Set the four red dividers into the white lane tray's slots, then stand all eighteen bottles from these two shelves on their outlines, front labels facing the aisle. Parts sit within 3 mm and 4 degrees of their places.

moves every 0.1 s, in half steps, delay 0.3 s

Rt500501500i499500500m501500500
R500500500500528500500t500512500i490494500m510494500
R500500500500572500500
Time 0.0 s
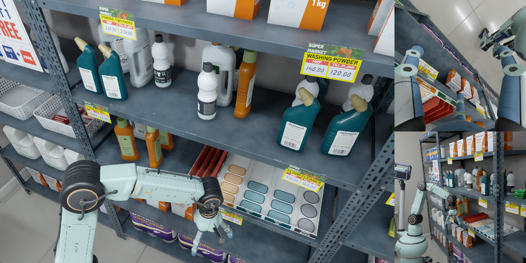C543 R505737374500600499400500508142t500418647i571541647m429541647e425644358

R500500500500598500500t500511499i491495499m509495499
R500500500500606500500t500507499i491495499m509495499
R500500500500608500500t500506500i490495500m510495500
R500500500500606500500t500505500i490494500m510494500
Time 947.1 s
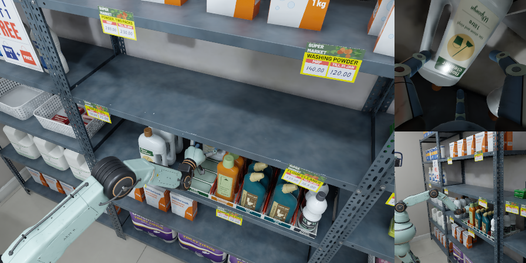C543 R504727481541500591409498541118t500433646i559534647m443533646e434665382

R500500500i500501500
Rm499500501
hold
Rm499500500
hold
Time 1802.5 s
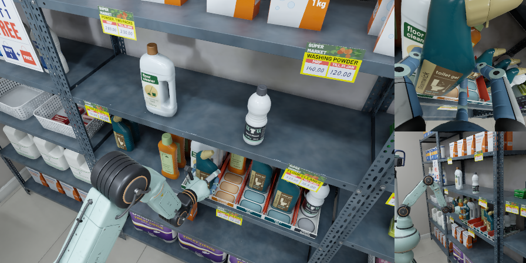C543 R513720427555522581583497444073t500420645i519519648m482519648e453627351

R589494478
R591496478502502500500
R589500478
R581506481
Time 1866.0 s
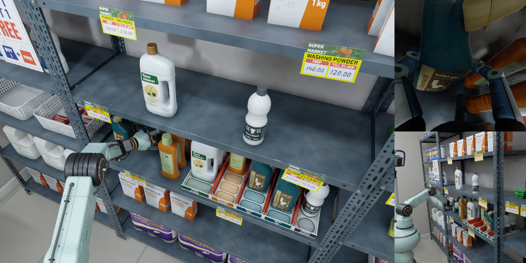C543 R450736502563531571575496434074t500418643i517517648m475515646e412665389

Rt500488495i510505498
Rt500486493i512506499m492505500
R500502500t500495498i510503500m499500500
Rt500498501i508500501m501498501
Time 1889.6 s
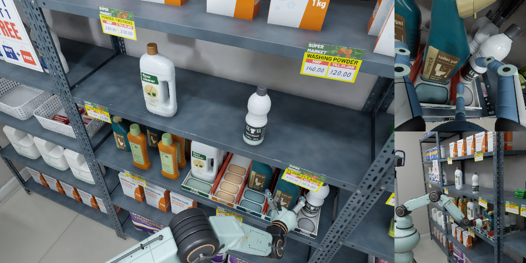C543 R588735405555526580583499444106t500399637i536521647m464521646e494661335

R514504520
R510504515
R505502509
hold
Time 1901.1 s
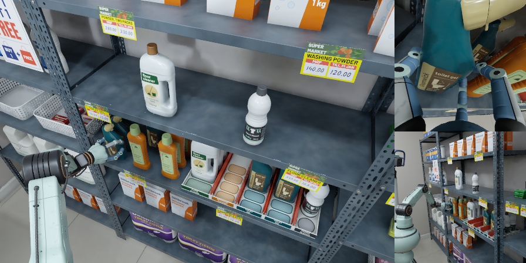C543 R403736485558527577580499440077t500417644i521520647m480519650e388656382

Rt500493497i505499499m496499498
Rt500495498i502496499m498496497
Rt500497499i502495499m498496497
Rt500499500
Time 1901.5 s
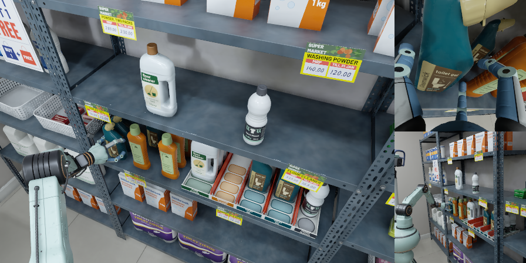C543 R403737485558527577580498440106t500405640i535528648m465527650e388656382

Rt500502501
hold
Rt500502501
R498500498
R484500480i500499500
R472500459
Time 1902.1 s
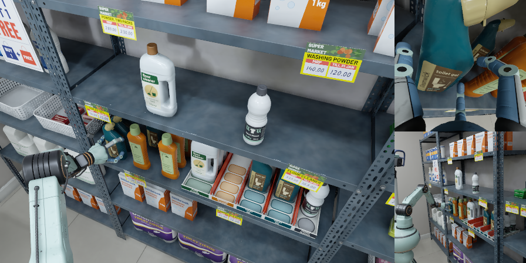C543 R403737485558527577580498440106t500403639i537522647m463522647e388656382

R477498449
R492500447
R524502442502500502500
R555502440
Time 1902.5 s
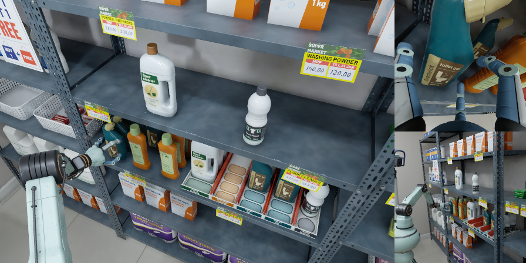C543 R400737480558527577580498441106t500403640i537522647m463522647e386654380

R577502440
R587502441
R593504444
R594504448
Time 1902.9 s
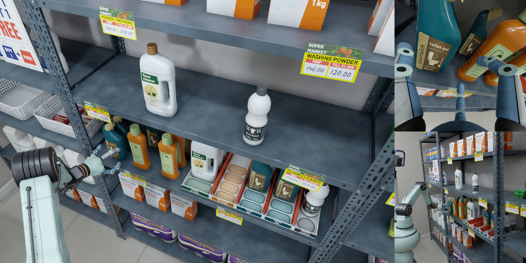C543 R404737467557527578581500441106t500403640i537521647m463522647e388647377

R596504448500500500500
R596504448
R596502448
R596502448500500498500
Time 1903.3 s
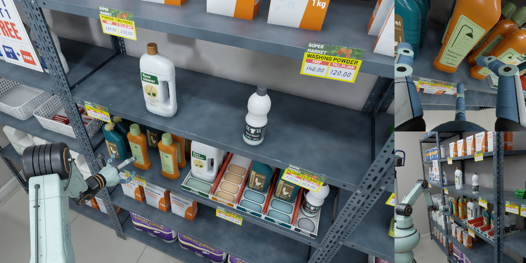C543 R424738455557527578581500441106t500403640i537521647m463522647e399641375

R596502448
R596504448500500500500
R596504446
R594504448500500500500
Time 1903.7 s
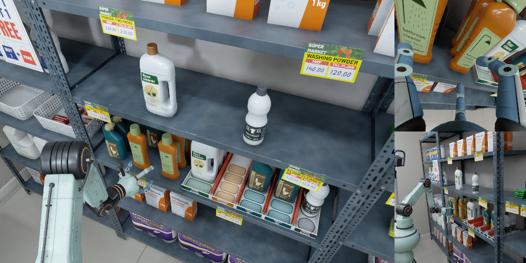C543 R445739443556527578581499442106t500403640i537521647m463522647e413638374

R596502448
R594502448
R592502446502498500500
R593502444
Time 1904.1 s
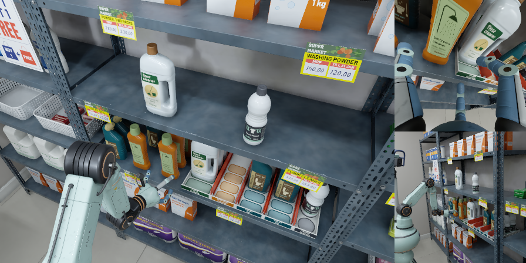C543 R466739431556527578582500442106t500403640i537521647m463522647e430637372

R593500440
R587498437
R582494431
R577490424
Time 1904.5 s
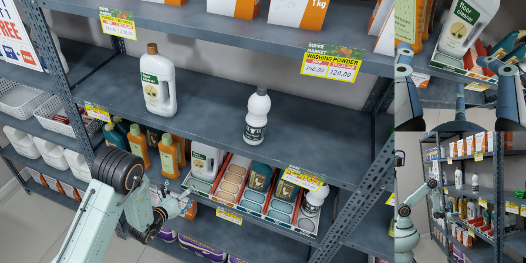C543 R487740419555527579582500443106t500403640i537521647m463522647e449637365

R565486419
R551486421
R535486433500502500500
R521490454
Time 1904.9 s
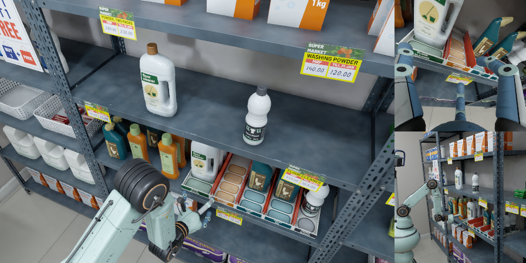C543 R505739403555527579582500443106t500403640i537521647m463522647e465636352

R509494477
hold
hold
hold
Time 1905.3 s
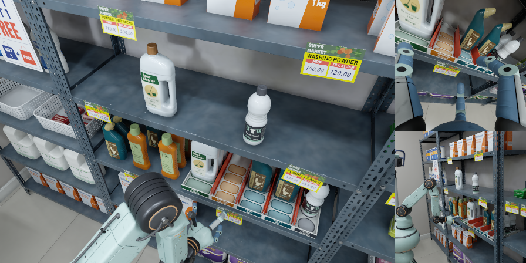C543 R514736388555527579582500443106t500403640i537521647m463522647e472633340

B501498500
B503492500
B505484500
B507477501
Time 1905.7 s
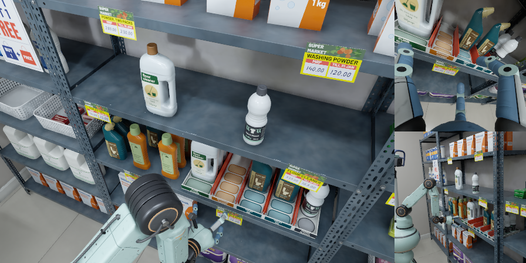C543 R514736388556527579582500442106t500403640i537521647m463522647e472633339

B509472501
B510470500
B510470500
B509473501
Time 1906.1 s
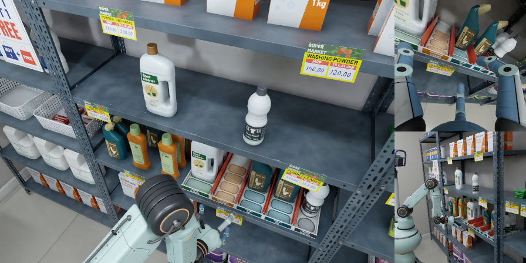C543 R522735387555527579582500443106t500403640i537521647m463522647e478633339

B506479501
B504485500
hold
hold
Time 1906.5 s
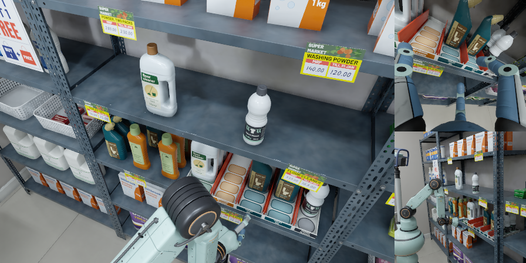C543 R535736386555527579582500443106t500403640i537521647m463522647e492633337

hold
hold
hold
hold
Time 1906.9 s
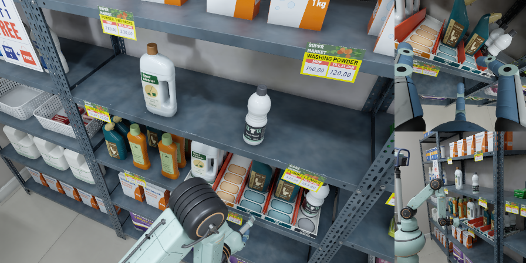C543 R538736385555527579582500443106t500403640i537521647m463522647e496633337

hold
hold
R510500515
R522500535
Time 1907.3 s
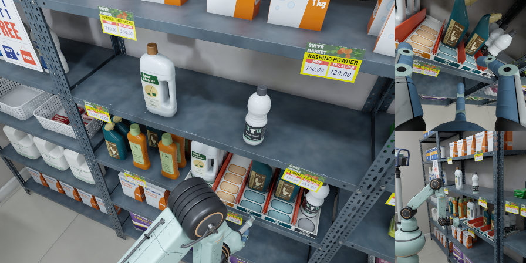C543 R537736385555527579582500443106t500403640i537521647m463522647e496633337

R530500554
R539500567
R544500573
R546500575500502500500
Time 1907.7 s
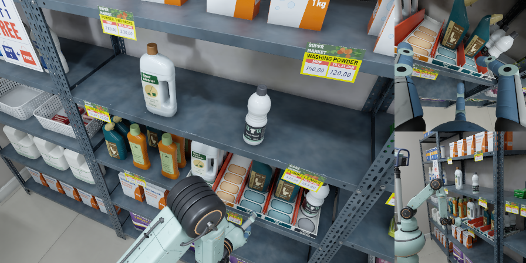C543 R541736390555527579582500443106t500403640i537521647m463522647e495633338

R545500571
R539498565
R529500549
R521500530
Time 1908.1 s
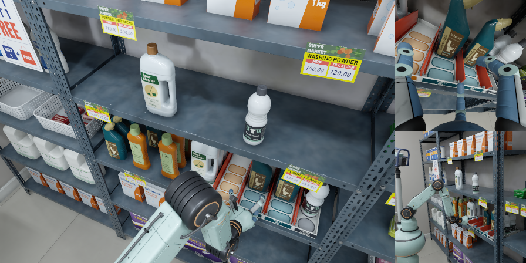C543 R551735407556526579582500442106t500403640i537521647m463522647e494636344

R510500515
hold
hold
hold
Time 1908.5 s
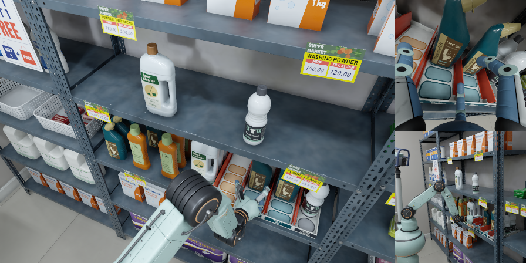C543 R557735416556526578581500442106t500403640i537521647m463522647e494639347

hold
Rt500503501i498499500m501499499
Rt500495497
Rm501499500
Rt500495497
Rt500499499
hold
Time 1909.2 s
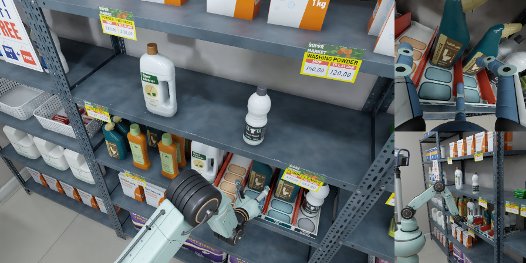C543 R557735416556526578581500442105t500402639i536521647m464521646e494639348

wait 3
R510500515502500500500
R523498533
R526500539
R524500537
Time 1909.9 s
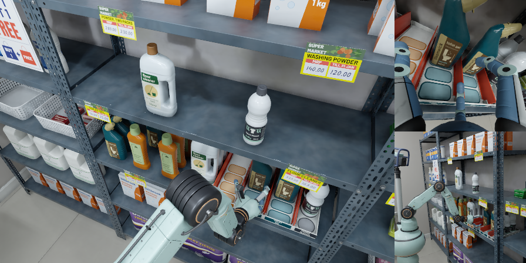C543 R557735416556526578581500442106t500399637i536520647m464521647e494639348

R523500531
R519498526
R517500524
R517502524
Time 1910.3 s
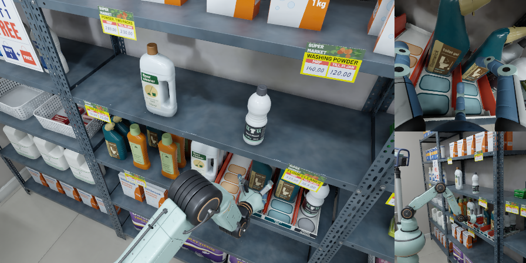C543 R562735424556526579581500442106t500399637i536520647m464521647e495643350

R517500526
R517500526
R517502524
R516502522
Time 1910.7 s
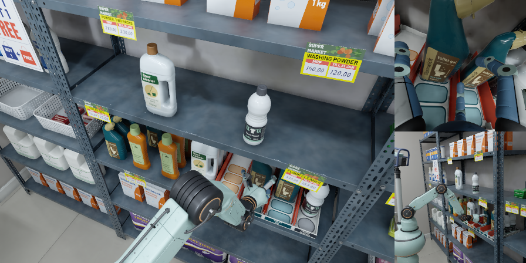C543 R566735430556526579581500442106t500399637i536520647m464521647e496646352

R514502518
R511504513
R507502509
hold
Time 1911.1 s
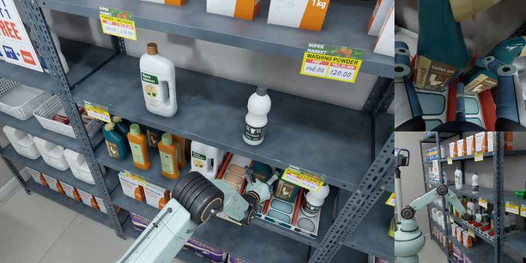C543 R570735435556526579581500442106t500399637i536520647m464521647e496649354

R500500500
hold
hold
hold
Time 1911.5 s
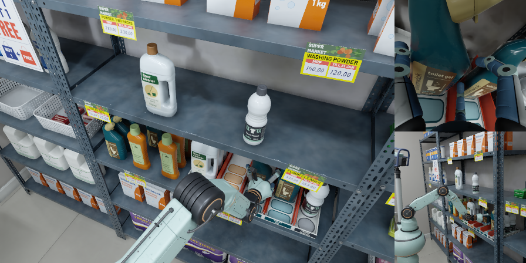C543 R572736437556526579581500442106t500399637i536520647m464521647e497651354

Ri488494501m512493501
hold
Ri488493500m512493500
Ri490494499m510494499
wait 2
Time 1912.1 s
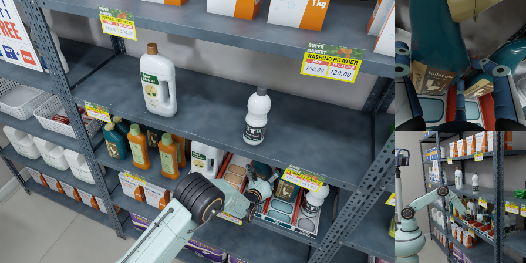C543 R572736437556526579581500442092t500399637i527516648m474516648e497651355

Rt500499500m503498500
Ri499499500m503497499
Rm504496498
Rt500502500m504495497
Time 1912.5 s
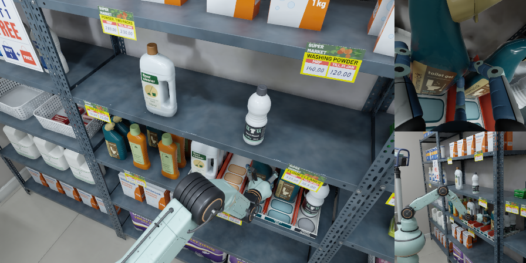C543 R572736437556526579581500442081t500399636i519511647m481512647e497651355

Rt500502501m504495497
Rt500499498
Rt500512506m502495498
Rt500523510m501495499
